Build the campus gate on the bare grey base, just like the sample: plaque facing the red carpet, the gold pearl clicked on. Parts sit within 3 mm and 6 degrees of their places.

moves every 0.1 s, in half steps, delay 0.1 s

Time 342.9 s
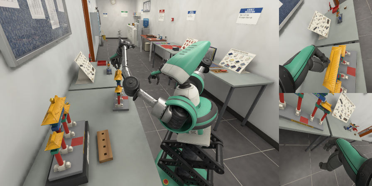C530 R539634537500600500408500538051t515514624i524580625m507580625r490541566l479539559e647587537 L462591511501600500571499430000t513457623i524453625m505449625r490459561l478460555e492587422

L502514500
L502514500i501497501
L500514500
L498514500t500498499i501499500
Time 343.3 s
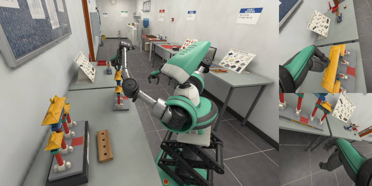C530 R539634537500600500408500538051t515514624i524580625m507580625r490541566l479539559e647587537 L462594511501600500571499430000t513457623i524453625m505449625r490459561l478460555e491589421

L500512500t502496499i500503499m500502499
Lr500500501l501500501
Lt503495499i499501499
Lt503493498i499502499m500502499
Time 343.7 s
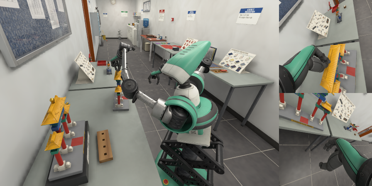C530 R539634537500600500408500538051t515514624i524580625m507580625r490541566l479539559e647587537 L462595510500600500571500430000t512457623i524454624m505451624r490459562l479460556e491590421

Lt503492498
L498484502t503491498i498504499m501504499
L496452502t503490497i497505498m501504498
L498448502t503490497i497504498m500505498r500500499l500500499
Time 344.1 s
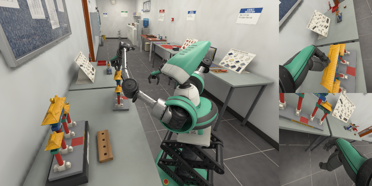C530 R539635537500600500408501538051t515514624i524580625m507580625r490541566l479539559e647587537 L462593511501600500571499430000t514455623i524453625m506451625r490459562l479460556e491589421

L502470500t502492497i498503498m499504497
Lt502491496i498504498m499505497
Lt502488495i498506497m499507496
Lt502487495i498507497m500508496r499500499
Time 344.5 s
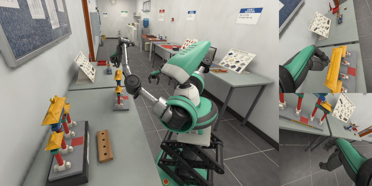C530 R539634537500600500408500538051t515514624i524580625m507580625r490541566l479539559e647587537 L462588511501600500571499430000t514454623i524451625m506449625r490459561l479460555e494585423

Lt503486495i498508497m500509496l500500499
L502492498t502488495i497507497m500508496
L500470498t501500497i500499499m499499498r500500501l500500501e516472502
L495454491t501516501i501486501m500486501r500500502l500500503e524452505
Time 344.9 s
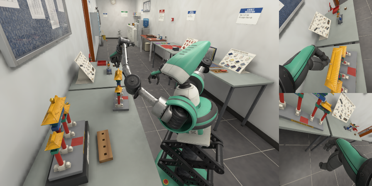C530 R539634537500600500408500538051t515514624i524580625m507580625r490541566l479539559e647587537 L461587511501600500571499430000t515453623i524450625m506449625r490459560l478460554e494584423

L486458478t501524501i503479502m499478502l500500503e512460487
L473484459500496500500t501523502i500483501m500483501r500500502e486490466
L457502437500492502500t500512501i499491500r500500502l500500502e463504441
L447528417500488500500m500499499r500500502
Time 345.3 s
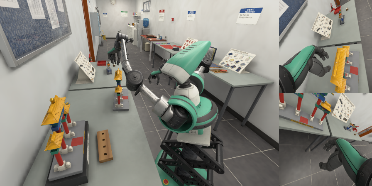C530 R539634537500600500408500538051t515514624i524580625m507580625r490541566l479539559e647586536 L458580505500600500572500431031t516476624i525431626m506429626r490459563l478460558e496577421

L442540413500486500500r500500502
L444540413500486500500i499500499r500500502l501501501
L448544415498486500500t499499500i499501499m501501500
L446544415498486500500
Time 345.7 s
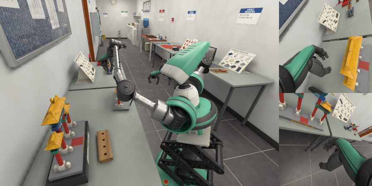C530 R539634537500600500408500538051t515514624i524580625m507580625r490541566l479539559e647587536 L447587490500600500578500437034t516478624i524429626m506429626r490459565l478460559e486584405

L444546415500486500500
L444546413500486500500e482532427
L446544413500486500500e488528432
L446542415498488500500e496526433
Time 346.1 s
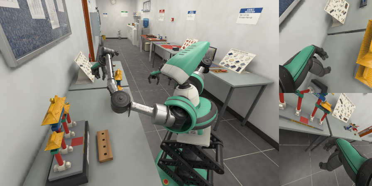C530 R539634537500600500408500538051t515514624i524580625m507580625r490541566l479539559e647587536 L434598471500600500584500446032t515477624i524430625m507430626r490459566l479461560e480592390

L446546415498488500500e497534439
L446546415500486500500e496536447
L444546415500486500500e500534448
L444544415500486500500e504526448
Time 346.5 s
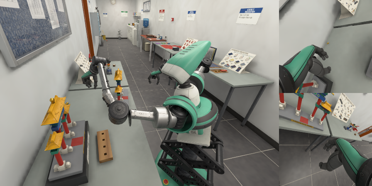C530 R539635537500600500408500538051t515514624i524580625m507580625r490541566l479539559e647587537 L423607453500600499589500454032t515477624i524430625m507430626r490459566l479461560e479599377

L446542415500486500500
L448544415500486500500
L451540422498488500500
L456536430498490500500
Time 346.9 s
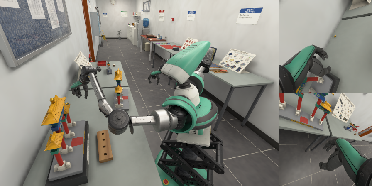C530 R539634537500600500408500538051t515514624i524580625m507580625r490541566l479539559e647587536 L411616436500600499593500463032t515477624i524430625m507430626r490459566l479461560e480604367

L464530443500492502500
L473522457500492502500
L485510476
hold
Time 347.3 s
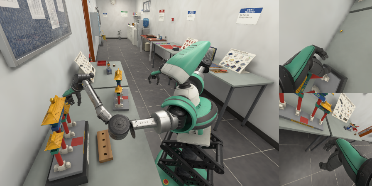C530 R539634537500600500408500538051t515514624i524580625m507580625r490541566l479539559e647587536 L404622426500600499595500468032t515477624i524430625m507430626r490459566l479461560e482607362

hold
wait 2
B501500499
B504497497
B510493492
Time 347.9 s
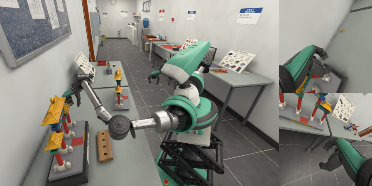C530 R539634537500600500408500538051t515514624i524580625m507580625r490541566l479539559e647587537 L404622425499600499595500469032t515477624i524430625m507430626r490459566l479461560e482607362

B517489486
B523486481
B528482477
B532479473
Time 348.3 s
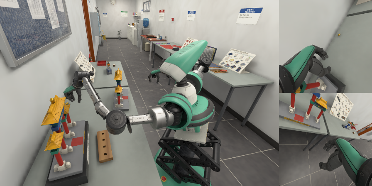C530 R540634545500600500409500541051t515514624i524580625m507580625r490541566l479539559e647587541 L401622439499600499594500465032t515477624i524430625m507430626r490459566l479461560e476607372

B535477470
B537476468
B539474468
B539474468
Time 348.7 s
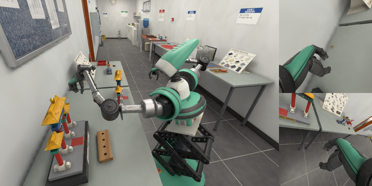C530 R542634564500600500413500549051t515514624i524580625m507580625r490541566l479539559e649587551 L394622469499600499591500458032t515477624i524430625m507430626r490459566l479461560e464607397

B537475469
B534478470
B531480474
B527483478
